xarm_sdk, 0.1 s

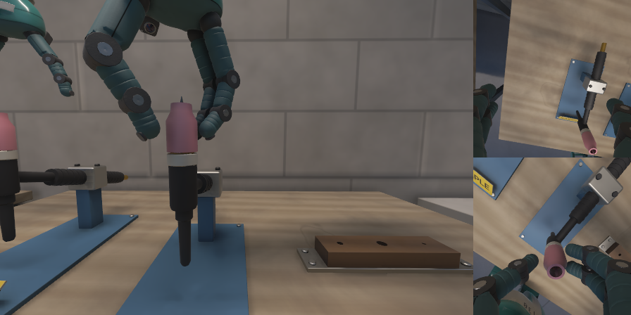R 360 12 178, 1 -1 -100, 56 -83 2, 31, tips 0 -25 145, 12 24 147, -12 23 146. L 582 314 257, 0 0 -100, 0 -100 0, 126, tips 0 75 145, 12 -74 147, -12 -74 147. Base. Camera 187 -14 162, 98 -15 -9, -15 -99 0
right.set_servo_cartesian([360.0, 11.8, 178.3, 179.0, 0.0, 33.9])
right.set_gripper_position(212)
right.move_thumb(0.0, -25.0, 145.4)
right.move_index(11.5, 23.6, 146.6)
right.move_middle(-11.5, 23.4, 146.2)
left.set_servo_cartesian([581.6, 314.3, 256.9, 180.0, 0.0, 0.1])
left.set_gripper_position(850)
left.move_thumb(0.0, 75.1, 145.4)
left.move_index(11.5, -74.1, 146.5)
left.move_middle(-11.5, -74.1, 146.5)
base.move(0.0, 0.0, 0.0)

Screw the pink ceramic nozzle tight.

right.set_servo_cartesian([358.8, 11.0, 178.3, 179.4, 0.3, 61.9])
right.move_thumb(0.0, -25.3, 145.4)
right.move_index(11.5, 23.4, 146.5)
right.move_middle(-11.5, 23.5, 146.1)
left.set_servo_cartesian([581.8, 314.1, 256.8, 180.0, 0.0, 0.1])
base.move(-0.2, -0.1, 0.0)
